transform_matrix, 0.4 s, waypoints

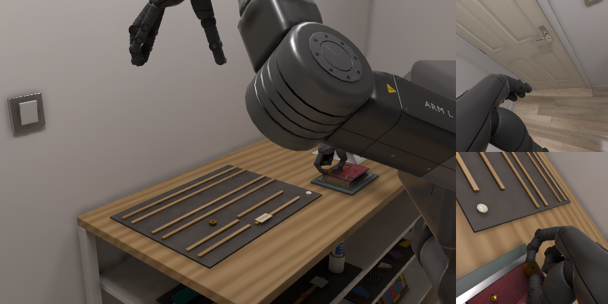R 130 -678 37, 0 0 -100, 100 -8 0, 3, tips 10 34 107, 26 59 109, 6 44 69, -10 41 62, -21 40 56. L 466 82 531, 0 0 -100, -100 0 0, 96, tips 15 12 123, 21 -106 124, 4 -106 125, -13 -107 122, -28 -104 102. Base. Camera 331 787 646, 8 -93 -35, -100 -9 0
right matrix: 0.077 0.997 0.004 0.130 0.997 -0.077 -0.002 -0.678 -0.002 0.004 -1.000 0.037; gripper: 0.003; thumb: 0.010 0.034 0.107; index: 0.026 0.059 0.109; middle: 0.006 0.044 0.069; ring: -0.010 0.041 0.062; little: -0.021 0.040 0.056
left matrix: 0.000 -1.000 -0.002 0.466 -1.000 0.000 -0.001 0.082 0.001 0.002 -1.000 0.531; gripper: 0.096; thumb: 0.015 0.012 0.123; index: 0.021 -0.106 0.124; middle: 0.004 -0.106 0.125; ring: -0.013 -0.107 0.122; little: -0.028 -0.104 0.102
base: 0.000 0.000 0.000

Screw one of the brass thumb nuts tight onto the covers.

right matrix: 0.078 0.997 0.003 0.129 0.997 -0.078 -0.003 -0.678 -0.002 0.004 -1.000 0.036; gripper: 0.000; thumb: 0.020 0.038 0.105; index: 0.020 0.055 0.106; ring: -0.010 0.041 0.061; little: -0.022 0.040 0.055
left matrix: 0.000 -1.000 -0.002 0.465 -1.000 0.000 -0.001 0.082 0.001 0.002 -1.000 0.531
